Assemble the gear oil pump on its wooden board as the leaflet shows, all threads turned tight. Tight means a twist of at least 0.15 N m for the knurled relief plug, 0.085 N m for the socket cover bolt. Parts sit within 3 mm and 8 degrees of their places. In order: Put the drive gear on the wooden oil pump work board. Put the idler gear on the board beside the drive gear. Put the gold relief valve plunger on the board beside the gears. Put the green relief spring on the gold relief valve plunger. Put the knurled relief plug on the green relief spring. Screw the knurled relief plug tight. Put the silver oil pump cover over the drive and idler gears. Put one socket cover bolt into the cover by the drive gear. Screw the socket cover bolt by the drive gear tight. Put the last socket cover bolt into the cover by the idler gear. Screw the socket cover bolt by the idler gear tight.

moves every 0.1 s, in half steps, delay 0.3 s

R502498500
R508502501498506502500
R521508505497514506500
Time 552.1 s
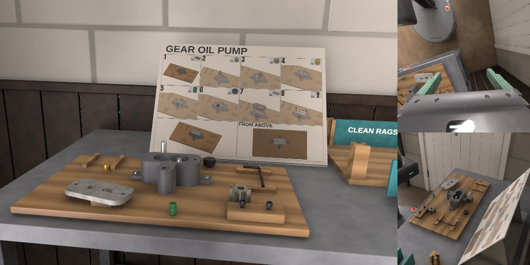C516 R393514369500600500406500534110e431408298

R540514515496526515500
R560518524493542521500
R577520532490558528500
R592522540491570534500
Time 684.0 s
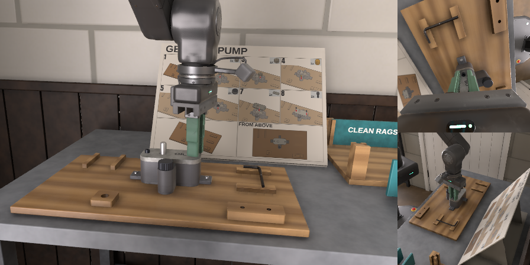C516 R499552394500600500488500401016e468426338

R500498498500390500500
R500498498502396500500
R500498498502436500500
R500498498500478500500
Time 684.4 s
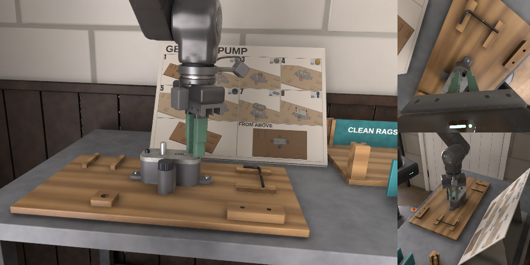C516 R499552394500600500566500425016e468426338

hold
R500500500500500500484
hold
R500498498
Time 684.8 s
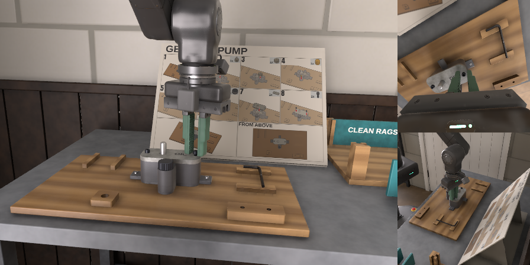C516 R499552394500600500590500456016e468426338

hold
hold
hold
R498498498500508500500
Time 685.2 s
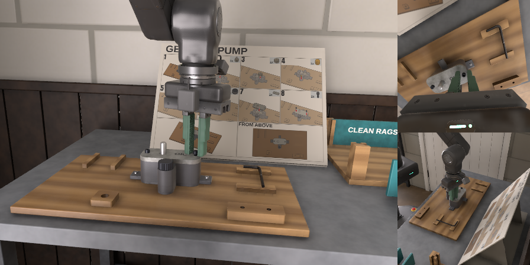C516 R499552394500600500590500456013e468426338

R498498498500546500500
R498498498500588500500
R498498498500606500500
R498498498500610500500
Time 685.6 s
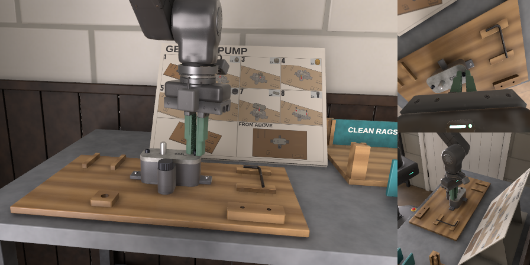C516 R499552394500600500586500450009e468426338

R498498498500610500500
R498498498500610500500
R498498498500610500500
R498498498500610500500
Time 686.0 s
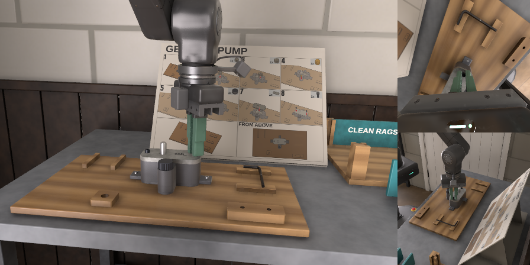C516 R499552394500600500524500403009e468426338

R498498498500610502500
R498498498500612502500
R498498498500612500500
R498498498500610500500
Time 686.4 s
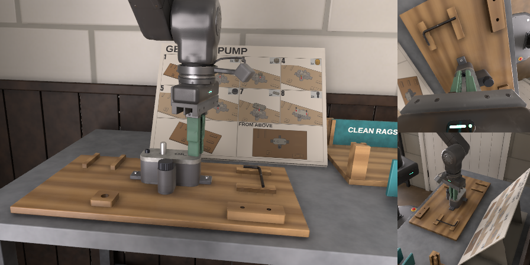C516 R499552394500600500445500417009e468426338

R498498498500610502500
R498498498500610502500
R498498498500610500500
R498498498500610500500
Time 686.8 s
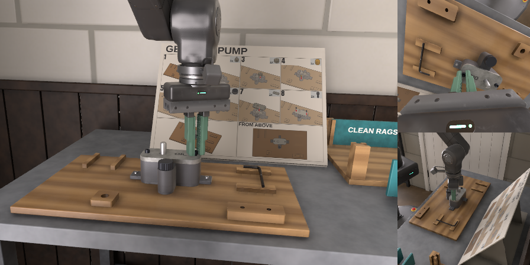C516 R499552394500600500401500486009e468426338

R498498498500610502500
R498498498500610502500
R500498498500610500500
R500498498500610500500
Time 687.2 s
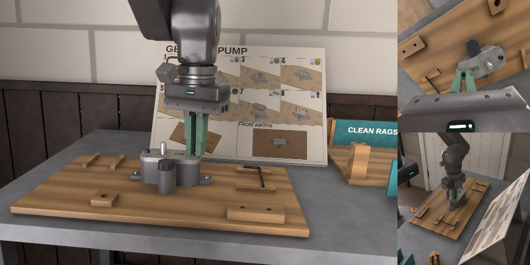C516 R499552394500600500423500564009e468426338

R498498498500610500500
R498498498500610500500
R498498498500610500500
R500498498500610500500
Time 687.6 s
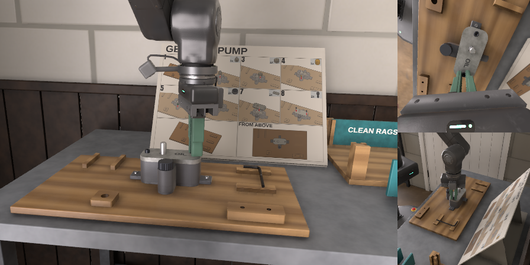C516 R499552394500600500496500600009e468426338

R500498498502610500500
R500498498502610500500
R498498498500610502500
R498498498500602502510
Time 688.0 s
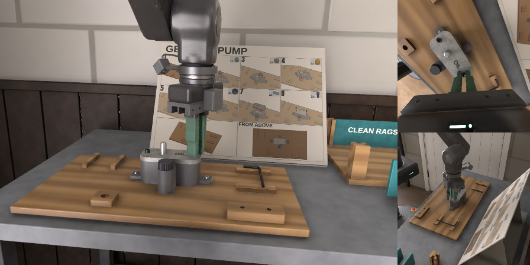C516 R499552394500600500572500570009e468426338

R498498498500564500507
hold
R500498498500504500500
hold
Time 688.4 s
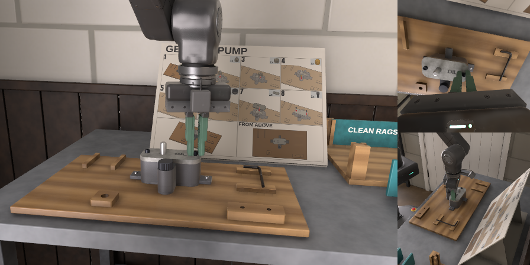C516 R499552394500600500600500500009e468426338

hold
hold
hold
hold
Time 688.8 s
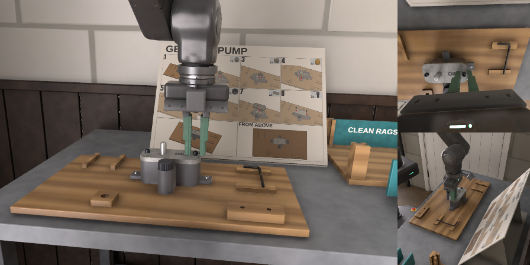C516 R499552394500600500600500496016e468426338

R500498498500452500500
R500498498500406500500
R500498498500392500500
R500498498500390500500
R500498498500390500500
R498498500502390500500
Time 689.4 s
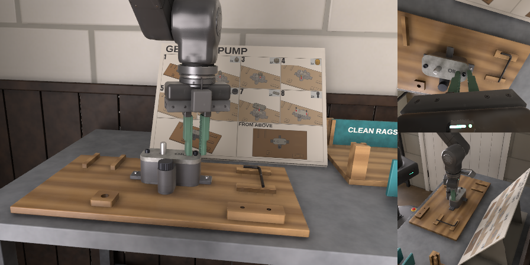C516 R499552394500600500592500540016e468426338

R498498500502390500500
R500500498500390500500
R499500496500390500500
R500498498500390500500
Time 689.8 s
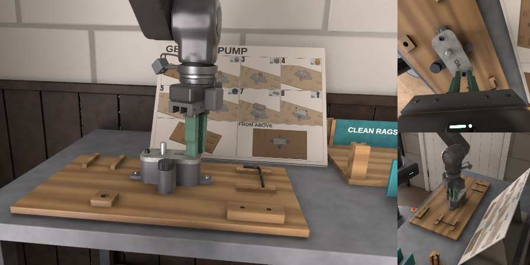C516 R499552394500600501532500595016e468426338

R500498498500390500500
R500498498500390500500
R500498498500390500500
R500498498500390500500
